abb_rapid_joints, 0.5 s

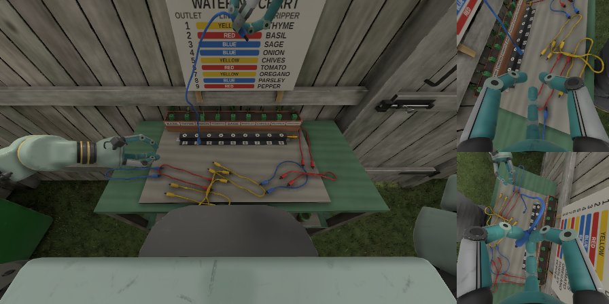R joints 123 28 -89 82 -77 90 -132, 508 -16 534, 12 58 -80, 97 -25 -3, 7, tips 0 -24 131, 5 -1 132, -5 -1 131. L joints 41 87 -55 130 -84 34 -131, 408 254 221, 43 -69 -58, -85 -53 0, 23, tips 0 20 146, 17 -10 146, -17 -10 146. Torso joints 426. Base. Head 0 53. Camera 99 2 633, 60 0 -80, 0 -100 0
T_ROB_R: MoveAbsJ [123.4,28.3,-88.5,82.1,-77.2,89.7,-131.8], vmax, fine, tool0;
T_ROB_R: g_MoveTo 7.1;
T_ROB_R: Set_thumb [0.0,-24.4,130.8];
T_ROB_R: Set_index [4.7,-1.0,131.7];
T_ROB_R: Set_middle [-5.3,-0.8,131.5];
T_ROB_L: MoveAbsJ [41.0,87.0,-55.1,129.8,-83.6,33.9,-130.7], vmax, fine, tool0;
T_ROB_L: g_MoveTo 23.0;
T_ROB_L: Set_thumb [0.0,20.1,146.5];
T_ROB_L: Set_index [16.6,-9.7,146.2];
T_ROB_L: Set_middle [-16.7,-9.6,146.2];
Set_torso [425.8];
Set_base [0.0,0.0,0.0];
Set_head [-0.1,52.8];

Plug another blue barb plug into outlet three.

T_ROB_R: MoveAbsJ [100.0,38.9,-78.8,109.1,-81.1,43.5,-109.2], vmax, fine, tool0;
T_ROB_R: g_MoveTo 20.8;
T_ROB_R: Set_thumb [0.0,-10.9,123.1];
T_ROB_R: Set_index [-20.1,-11.1,105.4];
T_ROB_R: Set_middle [18.8,-10.9,106.2];
T_ROB_L: MoveAbsJ [40.6,86.7,-55.4,129.2,-82.6,33.8,-132.5], vmax, fine, tool0;
T_ROB_L: g_MoveTo 23.3;
T_ROB_L: Set_thumb [0.0,20.2,146.5];
T_ROB_L: Set_index [17.2,-9.9,146.1];
T_ROB_L: Set_middle [-16.8,-9.8,146.2];
Set_torso [428.3];
Set_base [0.0,0.1,0.0];
Set_head [0.0,52.7];
